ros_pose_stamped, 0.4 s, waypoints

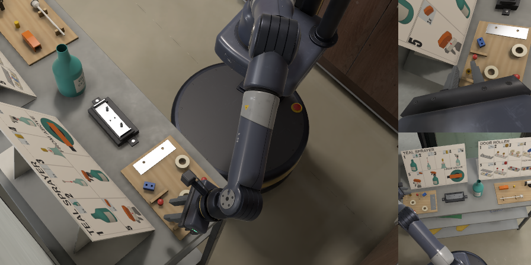R 675 133 860, 20 -58 -79, -95 -33 0, 30. Camera 985 328 1917, -43 -22 -88, -59 81 8
pose: {position: {x: 0.6752, y: 0.1331, z: 0.8596}, orientation: {x: 0.769, y: -0.549, z: 0.267, w: 0.189}}
gripper: {position: 0.0297}

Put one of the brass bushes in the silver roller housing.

pose: {position: {x: 0.6732, y: 0.1336, z: 0.8107}, orientation: {x: 0.771, y: -0.544, z: 0.269, w: 0.190}}
